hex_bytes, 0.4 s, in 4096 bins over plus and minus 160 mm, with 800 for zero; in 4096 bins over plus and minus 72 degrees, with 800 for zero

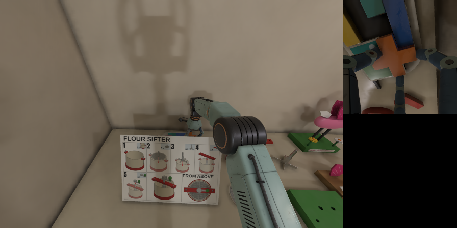R 142 595 561, -1 100 0, 74 0 67, 63, tips 0 -43 147, 33 20 146, -32 19 147. Base. Camera 628, 0 60 80, 100 0 0

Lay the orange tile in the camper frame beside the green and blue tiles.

80682183A800800800A97800800800800800800800800800800800800
